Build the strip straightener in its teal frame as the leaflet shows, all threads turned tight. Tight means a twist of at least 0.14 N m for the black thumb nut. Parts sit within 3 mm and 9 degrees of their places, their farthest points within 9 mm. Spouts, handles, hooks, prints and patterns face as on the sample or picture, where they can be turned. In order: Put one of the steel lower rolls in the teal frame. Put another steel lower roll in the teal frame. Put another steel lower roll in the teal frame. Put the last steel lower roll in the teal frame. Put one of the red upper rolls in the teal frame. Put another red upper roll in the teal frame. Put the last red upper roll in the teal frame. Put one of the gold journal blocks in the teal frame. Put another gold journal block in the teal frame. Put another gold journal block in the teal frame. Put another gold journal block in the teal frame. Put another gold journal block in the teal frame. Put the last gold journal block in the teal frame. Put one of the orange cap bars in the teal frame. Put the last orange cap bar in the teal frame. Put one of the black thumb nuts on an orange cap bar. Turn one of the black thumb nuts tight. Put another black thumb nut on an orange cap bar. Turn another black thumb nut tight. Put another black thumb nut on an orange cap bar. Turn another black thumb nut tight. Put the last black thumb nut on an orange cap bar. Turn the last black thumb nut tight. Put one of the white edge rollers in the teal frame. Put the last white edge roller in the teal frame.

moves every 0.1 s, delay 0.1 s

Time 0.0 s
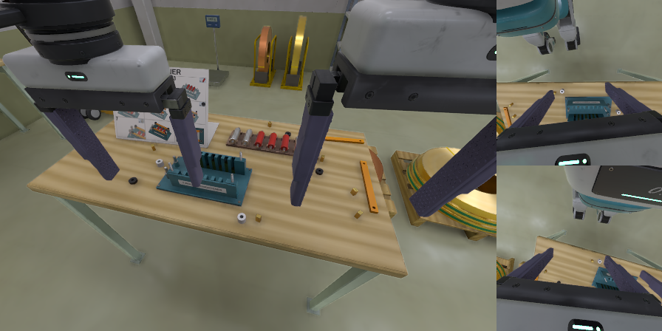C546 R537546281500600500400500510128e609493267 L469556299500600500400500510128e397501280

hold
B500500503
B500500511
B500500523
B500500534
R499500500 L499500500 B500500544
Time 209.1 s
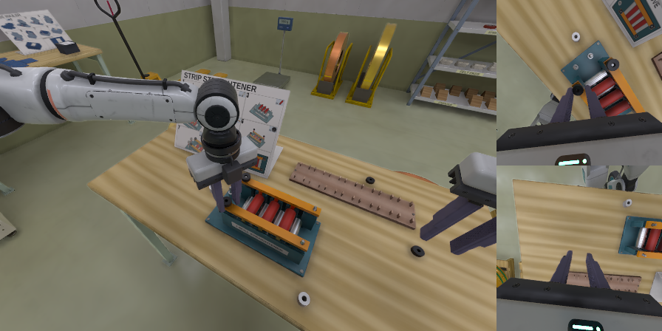C546 R594587287499600500416499554035e635503226 L493602317499600500585501553031e420526304

L494500500501498500500
L498500488501498500500
L505500483500498500500e501496500
L510500482
L511500489500499501500
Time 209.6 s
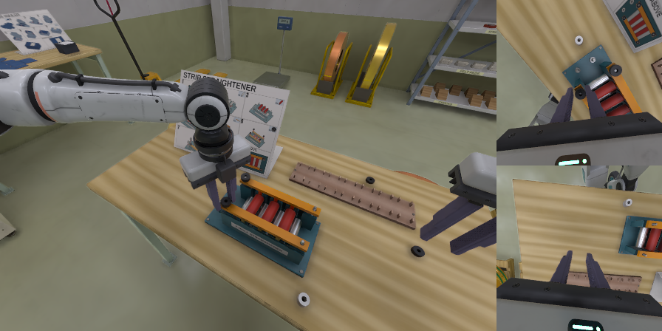C546 R594587287499600500416499554035e635503225 L491602316500600500582500557030e417526302

L508500499500498500500
L501500512499498500500
L493500518499498500500
L489500518501498499500
L489500512501498499500
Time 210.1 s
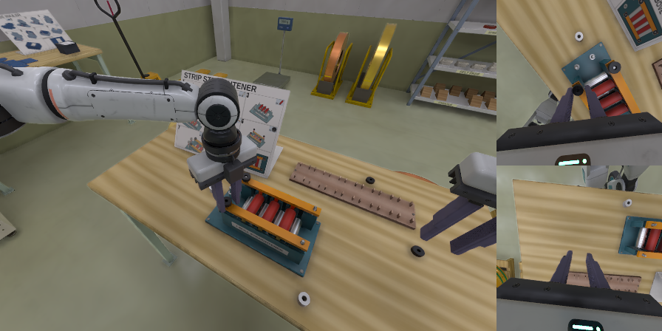C546 R594587287499600500416499554035e635503226 L492602317499600499581502559030e420526304

L493500500
L499500488501498500500
L507500483
L512500482499499501500
L511500489499498501500e512496504
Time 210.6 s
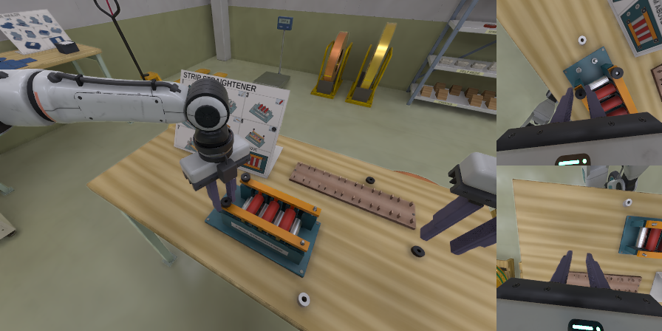C546 R594587287499600500416499554035e635503225 L490602317500600501578499562030e417526302

L508500500499498500500
L500500512499498500500
L492501517500498500500
L488500517
L488500511501499499500
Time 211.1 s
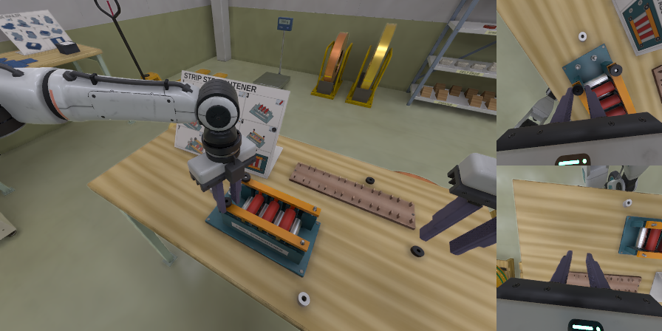C546 R594587287499600500416499554035e635503226 L492602317499600499576501565031e420526304

L493500500501498499500
L500500488500498500500
L509500484500498500500
L513500483
L512500490499499501500
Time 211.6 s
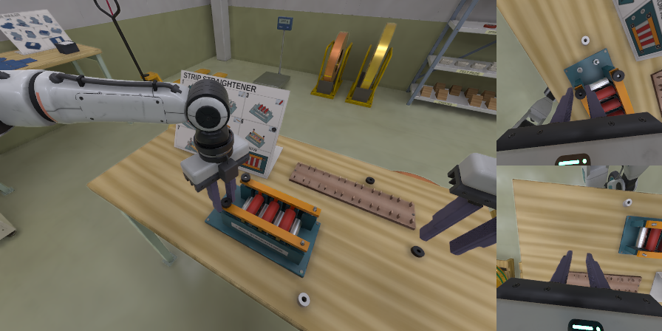C546 R594587287499600500416499554035e635503226 L491602316500600500573500568030e418526302

L509500499499498501500
L505500504
hold
hold
L495500510e495497498
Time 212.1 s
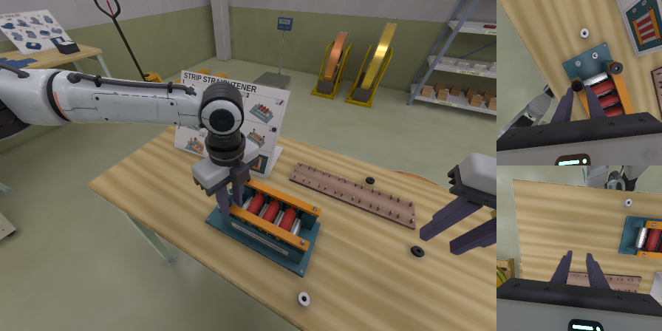C546 R594587287499600500416499554035e635503226 L495602314499600500572501570030e422526304

L489500517501499499500
L486500517501498499500
L488500511501498499500
L494500499501498500500
L501500488
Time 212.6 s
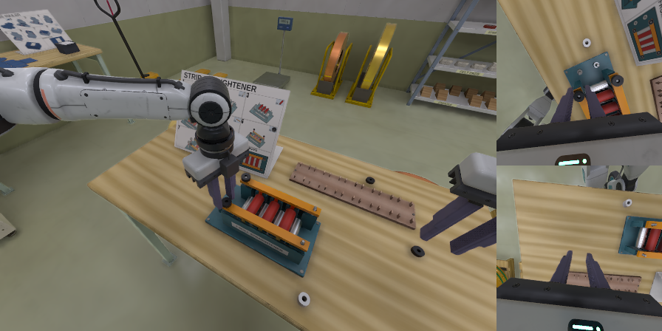C546 R594587287499600500416499554035e635503226 L490602319500600500570501571030e417526302

L509500485500498500500
L514500484
L513500491499499500500
L508500501499498500500
L498500512500498500500
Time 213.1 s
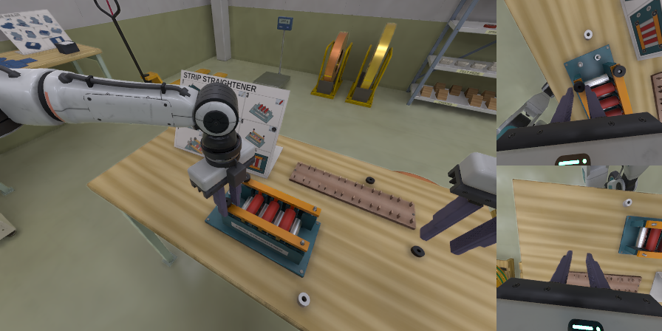C546 R594587287499600500416499554035e635503226 L494602314500600500568500573030e421526304

L489500516500498500500
L486500516
L487500509501498500500e487497495
L494500499501498500500e493496497
L502500489501498500500
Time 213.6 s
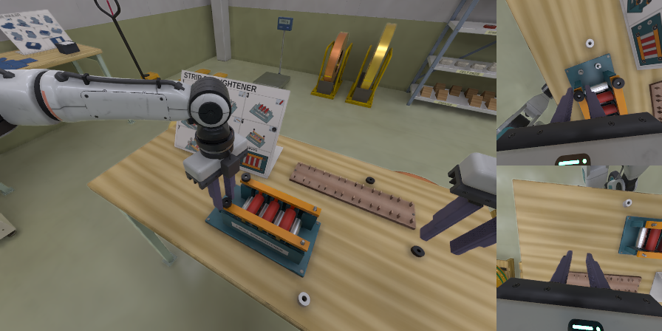C546 R594587287499600500416499554035e635503226 L489602319499600499565501576030e417526302

L511500485
L516500485499499500500
L513500492499498500500
L507500502
L497500512500498500500
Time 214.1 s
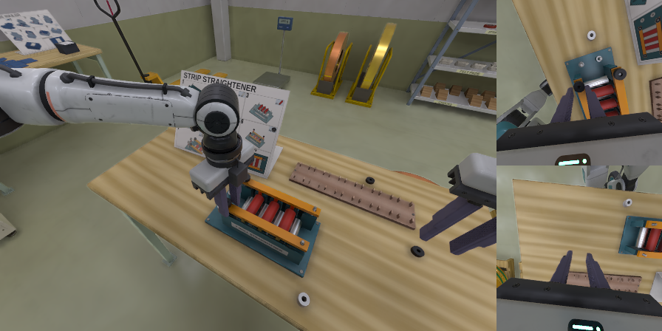C546 R594587287499600500416499554035e635503226 L494603314500600500562500578030e421526304

L488500515
L485500515500498500500
L486500509
L494499498501498499500
L503499489501498500500
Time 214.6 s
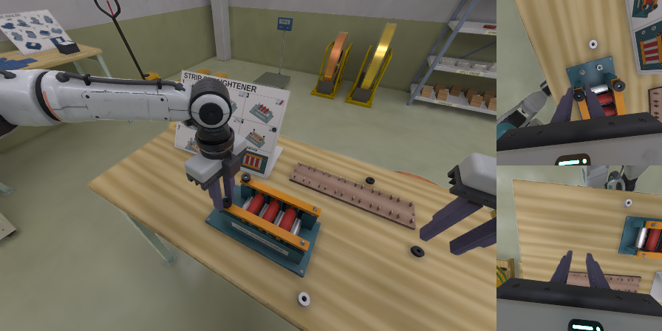C546 R594587287499600500416499554035e635503226 L489603319499600499560501580030e417527303

L512500486501498500500e510496503
L517500486e513494504
L513500493499499500500e513498504
L507500503499498500500
L496500512500498500500
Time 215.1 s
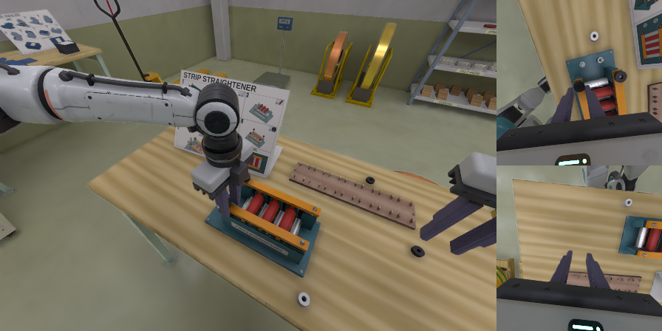C546 R594587287499600500416499554035e635503226 L495602314500600500557500582030e421525304

L487500514500498500500
L484500513501498500500
L486499508501498500500
L494499498
L503500489500498500500
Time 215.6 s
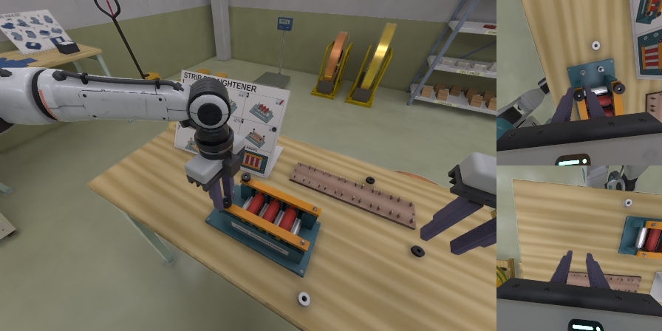C546 R594587287499600500416499554035e635503226 L489602319499600500553501585030e417526302

L513500487
L518500487500499500500
L514500494499498500500
L507500503499498500500
L496500511
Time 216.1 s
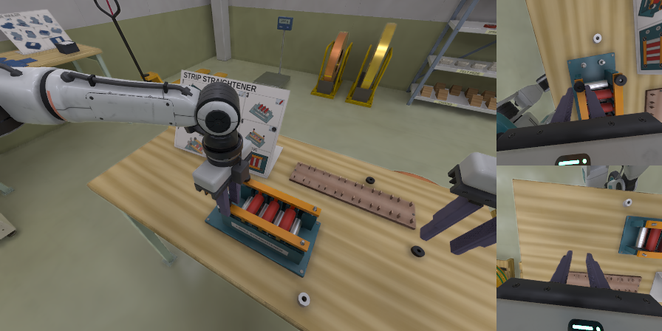C546 R594587287499600500416499554035e635503226 L495602314499600500550500587030e421526304

L487500513500498500500
L483500512e487497495
L486500506501498500500
L497500500
L506500495
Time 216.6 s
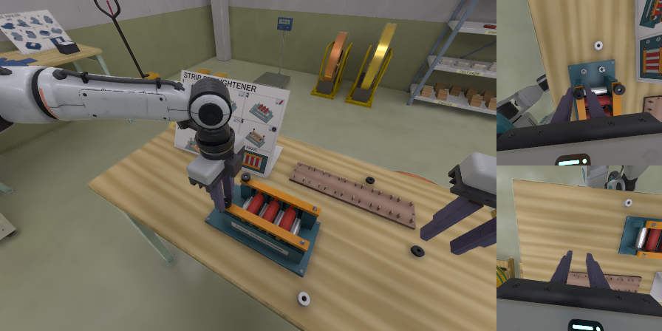C546 R594587287499600500416499554035e635503226 L490602318499600500547501588030e418525302

L506500496
hold
hold
L500500500500500500490
hold
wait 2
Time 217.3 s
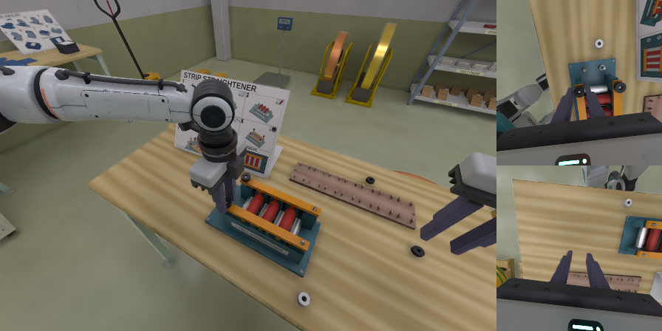C546 R594587287499600500416499554035e635503226 L492602317499600500547501588030e419525303

hold
hold
L500500500500501500500
L500500500500508500493
L500500500500516500500
L500500500500497500500
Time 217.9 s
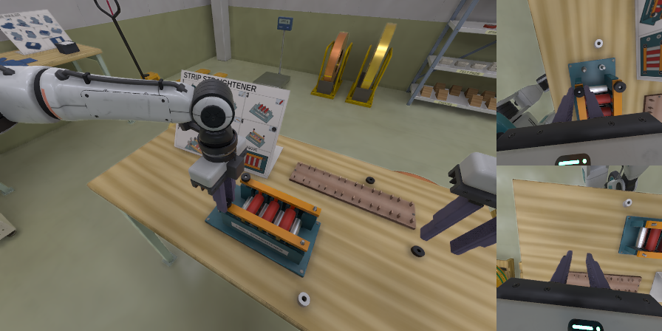C546 R594587287499600500416499554035e635503226 L492602317499600500550501587025e419525303

hold
hold
L500500500500500500504
hold
L500500500500503500500
L500500500500517500500
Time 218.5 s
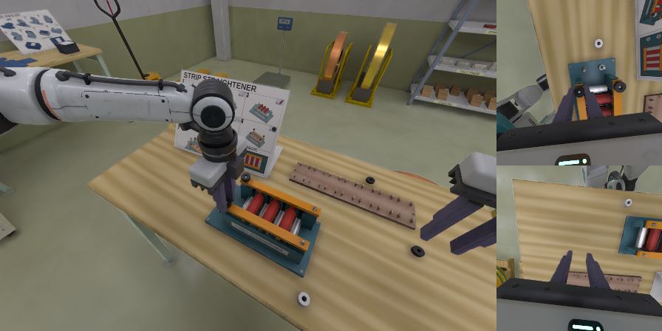C546 R594587287499600500416499554035e635503226 L492602317499600500548501588025e419526303

L500500500500531500500e500500500
L500500500500534500500
L500500500499530500500
L501500499499519500500
L500500499500508500490
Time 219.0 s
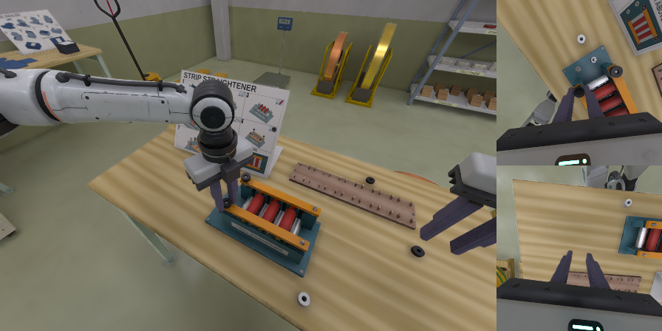C546 R594587287499600500416499554035e635503226 L492602317499600500581501558026e419526303

hold
L500500500
hold
hold
L500500500500501500504
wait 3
R502500500
R505501501
R510501502501499500500e502504494
